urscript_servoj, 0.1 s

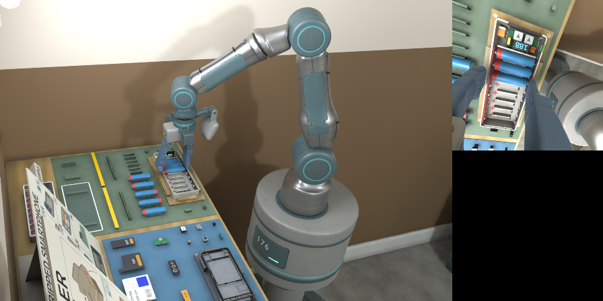R joints 43 9 122 -2 54 -110, 314 -273 42, -8 4 -100, -93 37 9, 71. Torso joints 36. Base. Camera 1198 658 958, -63 -55 -55, -71 69 13
servoj([0.7479, 0.1572, 2.1253, -0.0356, 0.9416, -1.9201])
rq_move(53)
set_torso([0.036])
set_base([0.000, 0.000, 0.0000])

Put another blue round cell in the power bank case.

servoj([0.7466, 0.1468, 2.1173, -0.0350, 0.9599, -1.9197])
set_base([0.000, 0.000, 0.0002])
